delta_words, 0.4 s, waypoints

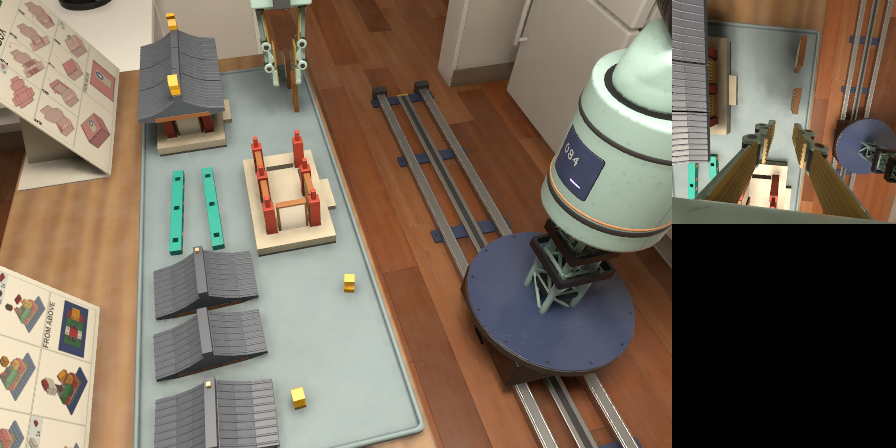R -113 631 975, 0 100 -1, 98 0 17, 36. Camera 771, 0 76 65, 100 0 0

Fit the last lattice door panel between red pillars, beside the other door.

R right 10 down 14 away 60 tipaway 1 cw 1
